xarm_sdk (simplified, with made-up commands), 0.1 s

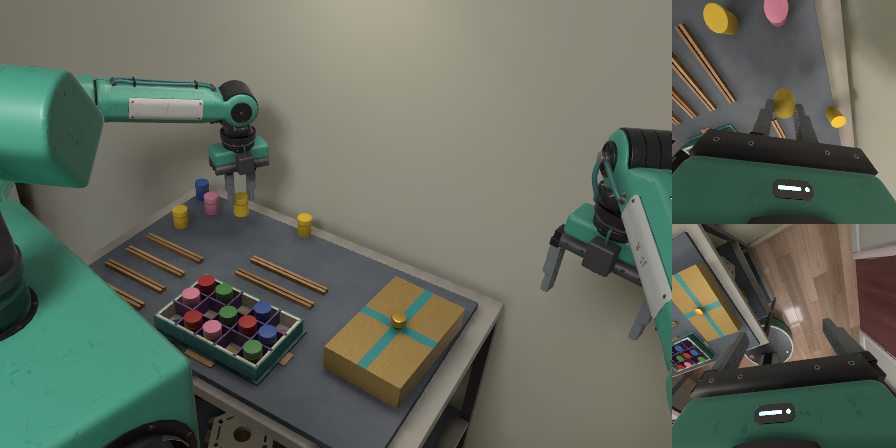R 646 -301 316, 0 0 -100, 0 -100 0, 110. L 657 427 121, 1 0 -100, 94 -33 1, 30. Base. Camera -39 -472 858, 61 55 -58, 70 -72 5
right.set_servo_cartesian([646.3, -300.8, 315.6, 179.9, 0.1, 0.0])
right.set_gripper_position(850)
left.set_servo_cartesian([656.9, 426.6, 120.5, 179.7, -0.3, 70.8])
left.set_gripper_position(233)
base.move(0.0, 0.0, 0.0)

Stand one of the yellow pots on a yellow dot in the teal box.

right.set_servo_cartesian([646.5, -301.0, 315.3, 180.0, 0.1, 0.0])
left.set_servo_cartesian([622.8, 384.8, 131.0, 179.9, 0.0, 68.0])
left.set_gripper_position(157)
base.move(0.1, 0.1, 0.0)
